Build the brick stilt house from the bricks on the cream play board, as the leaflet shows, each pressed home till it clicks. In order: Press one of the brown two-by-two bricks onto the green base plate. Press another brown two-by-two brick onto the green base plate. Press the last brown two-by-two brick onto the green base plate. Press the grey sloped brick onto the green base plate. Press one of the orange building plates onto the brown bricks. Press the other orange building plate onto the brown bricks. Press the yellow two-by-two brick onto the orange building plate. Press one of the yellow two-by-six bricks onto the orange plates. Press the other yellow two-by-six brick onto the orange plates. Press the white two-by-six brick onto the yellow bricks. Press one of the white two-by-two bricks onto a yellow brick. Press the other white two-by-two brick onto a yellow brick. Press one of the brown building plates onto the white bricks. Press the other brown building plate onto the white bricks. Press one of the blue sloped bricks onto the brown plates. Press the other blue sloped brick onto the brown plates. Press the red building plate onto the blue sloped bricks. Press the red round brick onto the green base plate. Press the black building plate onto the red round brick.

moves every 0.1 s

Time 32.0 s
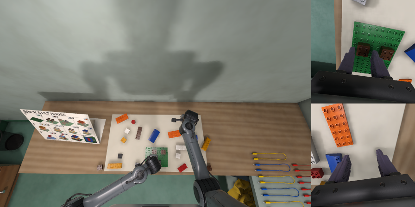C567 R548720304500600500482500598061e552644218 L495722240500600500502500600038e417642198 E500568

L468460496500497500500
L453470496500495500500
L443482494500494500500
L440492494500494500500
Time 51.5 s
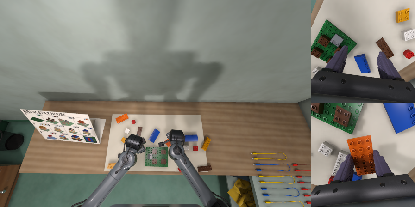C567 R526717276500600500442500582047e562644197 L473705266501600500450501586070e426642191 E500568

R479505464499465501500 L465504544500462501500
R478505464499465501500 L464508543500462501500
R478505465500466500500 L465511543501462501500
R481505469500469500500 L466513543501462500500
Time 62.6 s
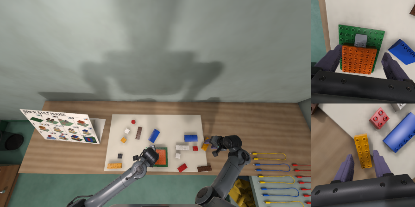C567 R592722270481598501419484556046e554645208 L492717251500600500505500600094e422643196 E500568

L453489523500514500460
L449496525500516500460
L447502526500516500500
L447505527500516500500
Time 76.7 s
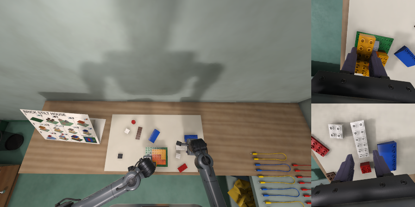C567 R553719264500600500501500600045e565638178 L487710239499600500499500600030e410639195 E500568

R502503499 L545510504
L532508504
L520506503
L510505501
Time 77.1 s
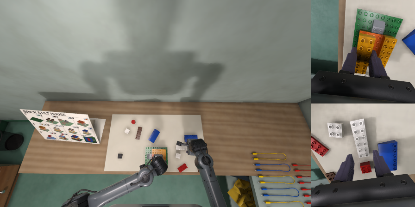C567 R554720264500600500501500600045e566638178 L502714241500600500500500600030e422643202 E500568

L503504500
L500502500
hold
L500500501500501500500
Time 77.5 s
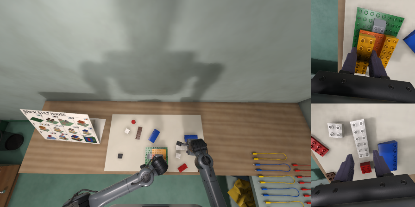C567 R554720264500600500501500600045e566638178 L503715241500600500500500600030e423643202 E500568

hold
L500500500
L500501500
L499505499
L499509498500499500500
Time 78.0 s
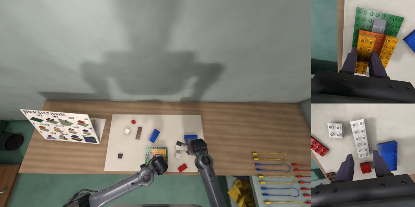C567 R554720264500600500501500600045e566638178 L503716241500600500500500600030e423643202 E500568

L500511498
L500510500
L500509501
L500508501
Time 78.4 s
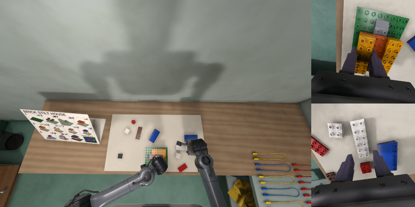C567 R554720264500600500501500600045e566638178 L502720241500600500500500600030e424644201 E500568

L500507500
L500505500
L500506500
L500510500
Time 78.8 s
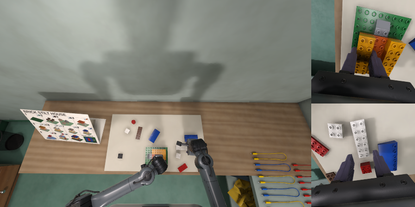C567 R554720264500600500501500600045e566638178 L503722241500600500500500600030e425644201 E500568

L500512500
L500514500
L500512500
hold
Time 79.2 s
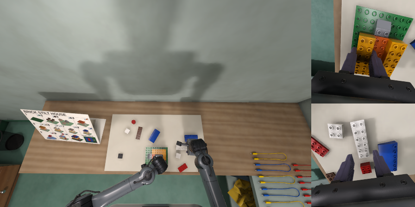C567 R554720264500600500501500600045e566638178 L503723241500600500500500600030e426644201 E500568

hold
L500506500
L500502500500500500510
L500501500500500500508
hold
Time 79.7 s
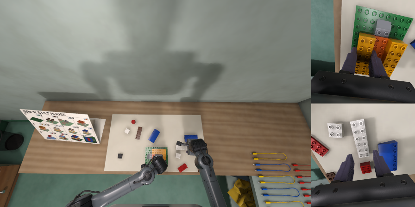C567 R554720264500600500501500600045e566638178 L503723241500600500500500600031e425644201 E500568

hold
hold
hold
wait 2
L500489500
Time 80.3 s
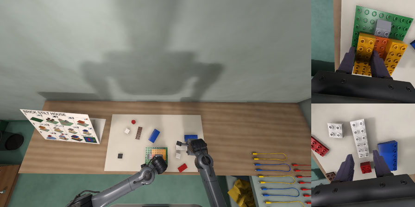C567 R554720264500600500501500600045e566638178 L503723241500600500500500600038e425644201 E500568

R498501500 L499477501
R490503501 L494466505500501500500
R483506500 L488461511500503500507
R483509500e510502507 L475470523500506500500
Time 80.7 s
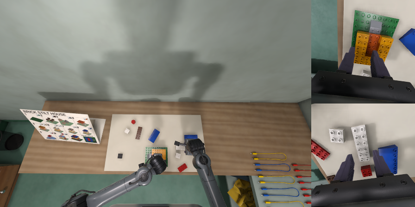C567 R550721264500600500501500600045e567638179 L500709243500600500502500600038e421643201 E500568

R487509500 L463485533500508501500
R494505500 L457497538500509501500
L456504539500510500500
L457508539500510500500
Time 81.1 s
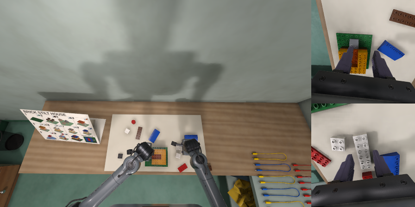C567 R547724264500600500501500600045e569639181 L482706259500600500516500599045e421642192 E500568

R500500500 L457511539500510500500
L457513539500510500500
L458515538501510501500
L458517538501510501500
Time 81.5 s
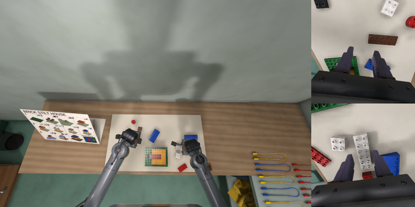C567 R547723264500600500501500600045e569639181 L463712275500600500531500595045e430643192 E500568

L459519537500509500500
L464519532500508500500e508503523
L470518527501507500500
L479515519501504500500
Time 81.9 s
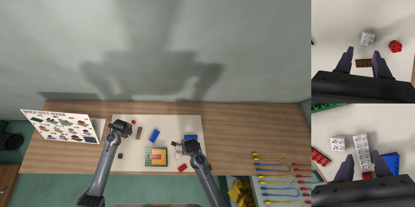C567 R547724264500600500501500600045e569639181 L447721289501600500543500590045e434645203 E500568

L487512511501502501500
L495507505500501501500
L499502501
hold
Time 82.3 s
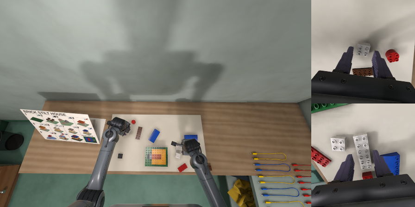C567 R547724264500600500501500600045e569639181 L443724293500600500545500589045e433645207 E500568

hold
R500508501
R500516501
R500516501
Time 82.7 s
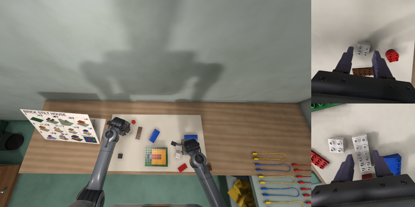C567 R547727264500600500501500600045e569639183 L443724292500600500545500589045e433645206 E500568

R500511500500500500460
R500506500500500500460
R500503500500500500460
hold
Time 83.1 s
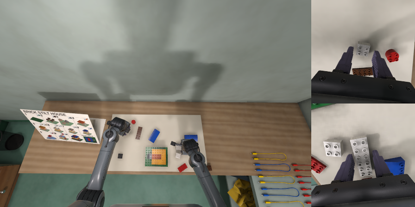C567 R546731264500600500502500600037e568640184 L443724292500600500545500589045e433645206 E500568

R500500500500500500462
hold
hold
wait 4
R500489500
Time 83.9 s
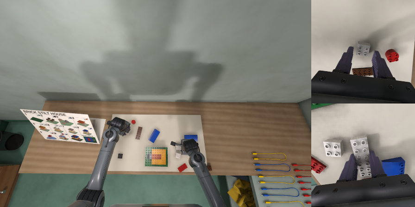C567 R546731264500600500502500600030e568640184 L443724292500600500545500589045e433645206 E500568

R500476500
R499464499500499500500
R496460498500494500500
R485473494500481500500
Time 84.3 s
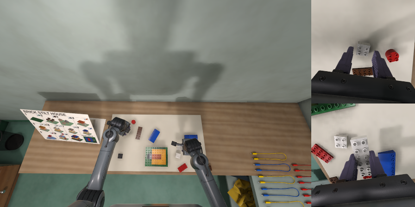C567 R546716264500600501498499600030e570638179 L443724292500600500545500589045e433645206 E500568

R474489489499467500500
R469497487499461500500
R469498487500460500500
R469499486500460500500
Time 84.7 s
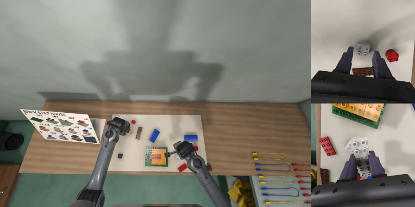C567 R533713259501600501446500584030e579638183 L443724292500600500545500589045e433645206 E500568

R469499486499460501500
R468499487499460501500
R469500487500462501500
R473500488500465500500
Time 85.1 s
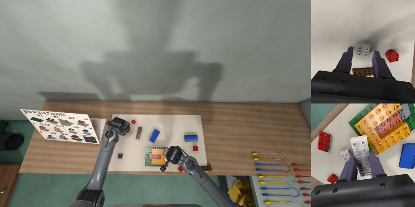C567 R520713252500600501407500538030e584639192 L443724292500600500545500589045e433645206 E500568

R476500490499470500500
R482501493499478501500
R488501495500486501500
R495503497500493500500
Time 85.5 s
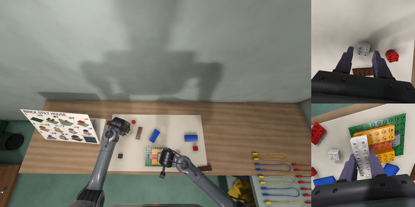C567 R512713249500600501400500503030e583641198 L443724292500600500545500589045e433645206 E500568

R499504499
hold
hold
hold
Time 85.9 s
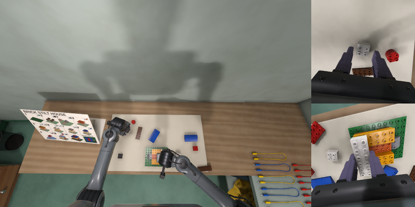C567 R511714248500600500400500501030e583641198 L443724292500600500545500589045e433645206 E500568

R500504501
R500509501e502501510
R500508501
R501506501500499500500
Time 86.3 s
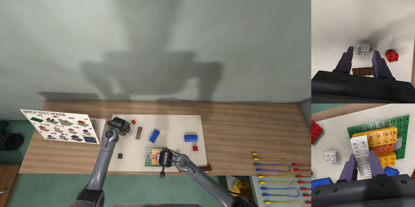C567 R511717249500600500400500501030e584641201 L443724293500600500545500589045e433645206 E500568

R500507499
R500510499
R500513499
R500516499
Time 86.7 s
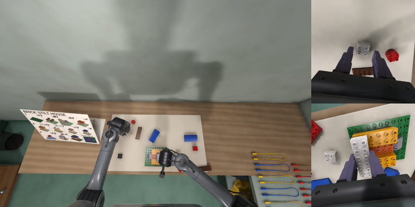C567 R511718249500600500400500500030e583641202 L444724292500600500545500589045e433645207 E500568

hold
hold
R500508500
R500501500
R500497500
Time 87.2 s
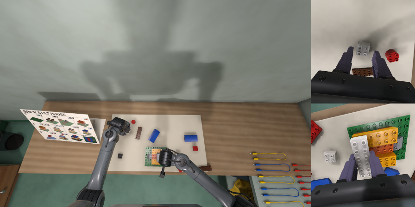C567 R511717249500600500400500500030e583641201 L443724293500600500545500589045e433645206 E500568

R500494501
hold
R500498500
hold
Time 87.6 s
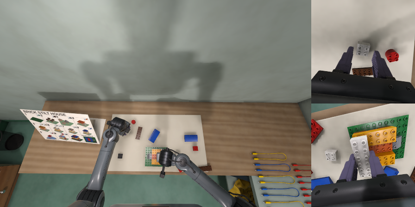C567 R511716249500600500400500500030e583641200 L443724292500600500545500589045e433645206 E500568

hold
R500502499
R500504498
R500505499
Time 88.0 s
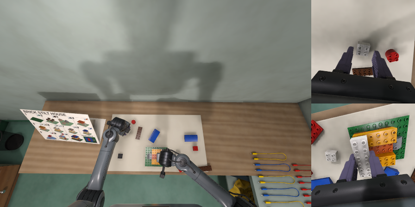C567 R512716249500600500400500500030e583641201 L443724292500600500545500589045e433645206 E500568

R500506500
R500507500
R500509500
R500512500
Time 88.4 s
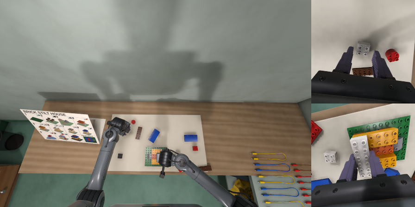C567 R511718249500600500400500500030e584641202 L444724292500600500545500589045e433645207 E500568

R500514500
R500515500
hold
hold
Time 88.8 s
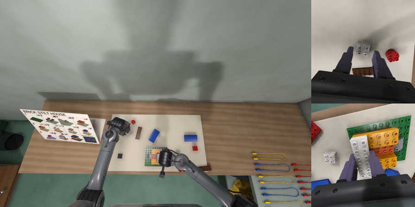C567 R511719249500600500400500500030e584641202 L444724292500600500545500589045e433645207 E500568

R500507500 L498508500
R500502500 L498515500
R500501500 L498514500
R500501500500500500510 L500510500501501500460
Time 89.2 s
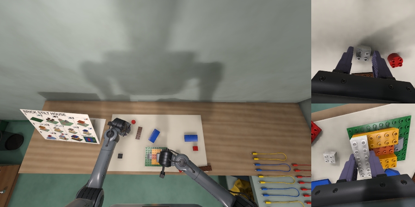C567 R511718249500600500400500500030e584641202 L443729292500600500545500589045e432645208 E500568

R500501500500500500508 L500506500501501500460
L500503500500500500460
hold
R500501500 L500500500500500500462
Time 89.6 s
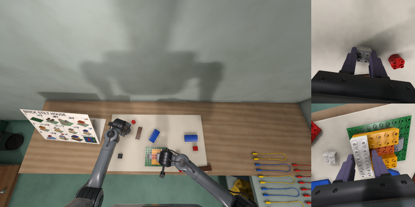C567 R511719249500600500400500500039e584641202 L443730292500600500545500589031e431645209 E500568

hold
hold
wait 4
R500490500 L500490500
R500478500 L500477500
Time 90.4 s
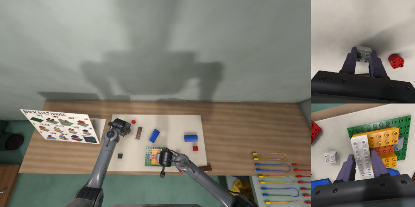C567 R512717249500600500400500500038e584641201 L443729293500600500545500589030e431645208 E500568

R502467500500501500500 L500465499
R509463501500503500507 L504460497500499500500
R525478501500507500500 L521472486500495500500
R539499502500511499500 L539489474499490500500
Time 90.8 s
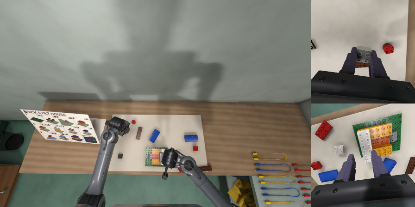C567 R516704250499600501400499506038e581639189 L447714290500600501542499591030e434645201 E500568

R543520501500512499500 L547498467499488500500
R537533502500512500500 L546498468500488500500
R530536503500510500500 L545498468500488500500
R524532502500507500500e515497508 L546499468500488499500
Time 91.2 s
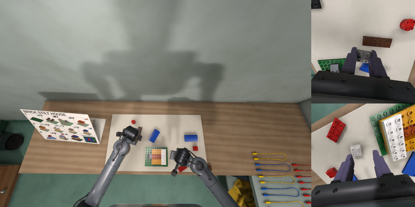C567 R531714250500600500402500522045e588636185 L465713278499600501527500596030e429643195 E500568

R516524501500505500500 L547500468500488499500
R509516501 L546500469499489499500
R503508500500501500500 L540500471499490500500
L535500475500491500500
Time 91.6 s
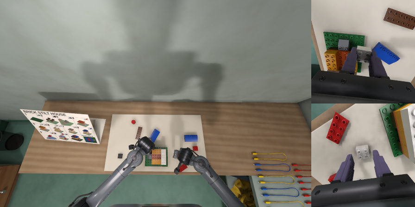C567 R538724251500600500404500528045e591635188 L487713262500600500507500600030e426643198 E500568

R500500500 L525501482500493500500
L516501489500496499500
L509502495
L503504498
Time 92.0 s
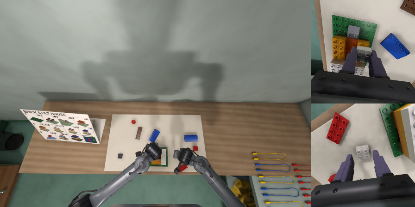C567 R538724251500600500404500528045e591635188 L496713257500600501500499600030e426644201 E500568

hold
hold
hold
L499505500
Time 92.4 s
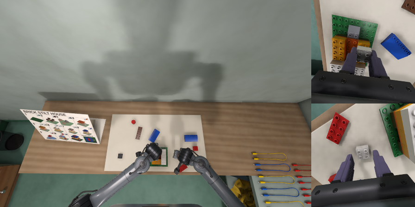C567 R538724251500600500404500528045e591635188 L496714257500600501501499600030e426644200 E500568

L499509500
L500509500
L500507500
L500508500
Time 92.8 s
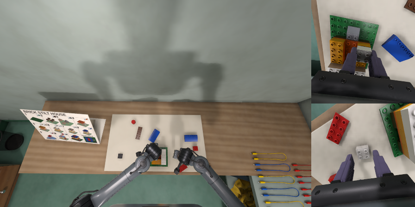C567 R538724251500600500404500528045e591635188 L495717257500600500501500600030e427644200 E500568

L500511500
L500510500
hold
hold
